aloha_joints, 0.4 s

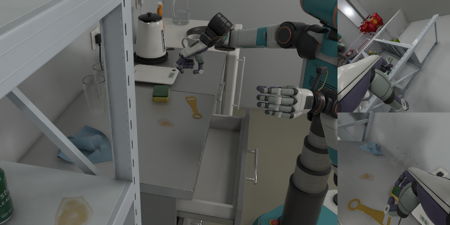R joints 17 69 9 139 53 -100 67, 424 -351 1013, 12 8 -99, 87 -48 7, 16, tips 17 23 104, 17 72 105, 6 36 87, -9 31 78, -18 33 70. L joints 28 13 -4 138 10 -54 84, 538 131 1193, 69 -72 4, -67 -65 -37, 93, tips 15 10 122, 21 -103 119, 4 -105 123, -13 -106 119, -28 -101 98. Torso joints 352. Camera 1182 701 1635, -46 -72 -52, -85 53 1
[0.492, 0.219, -0.073, 2.411, 0.176, -0.946, 1.463, 1.00, 0.015, 0.010, 0.122, 0.021, -0.103, 0.119, 0.004, -0.105, 0.123, -0.013, -0.106, 0.119, -0.028, -0.101, 0.098, 0.289, 1.204, 0.159, 2.419, 0.920, -1.741, 1.169, 0.17, 0.017, 0.023, 0.104, 0.017, 0.072, 0.105, 0.006, 0.036, 0.087, -0.009, 0.031, 0.078, -0.018, 0.033, 0.070, 0.352]

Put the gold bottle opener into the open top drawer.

[0.490, 0.219, -0.073, 2.411, 0.176, -0.945, 1.463, 1.00, 0.015, 0.010, 0.122, 0.021, -0.103, 0.119, 0.004, -0.105, 0.123, -0.013, -0.106, 0.119, -0.028, -0.101, 0.098, 0.143, 1.290, 0.062, 2.447, 0.858, -1.636, 1.180, 0.17, 0.017, 0.023, 0.104, 0.017, 0.072, 0.105, 0.006, 0.036, 0.086, -0.009, 0.031, 0.078, -0.018, 0.033, 0.071, 0.353]
